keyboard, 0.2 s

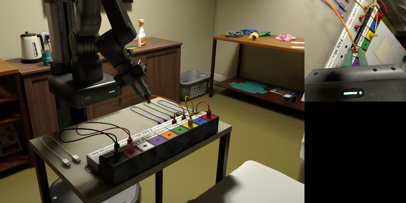R -27 375 982, 53 84 7, 83 -51 -20, 15. Base. Camera 566, 0 38 93, 100 0 0

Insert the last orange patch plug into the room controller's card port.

> d17 s19 i3 q12 j2 x15
